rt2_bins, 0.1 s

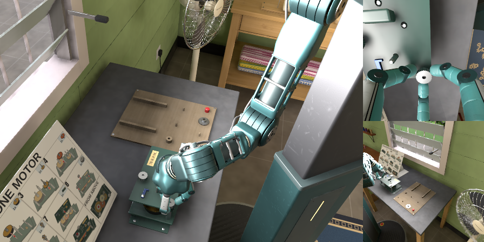R -9 378 96, 0 0 -100, -95 -32 0, 27, tips 0 -22 152, 18 11 152, -19 11 152. Base. Camera -456 617 892, 63 -34 -70, -40 -91 9

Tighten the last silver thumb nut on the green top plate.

0 128 128 128 128 128 156 204 128 128 128 129 128 128 127 128 128 128 128 128
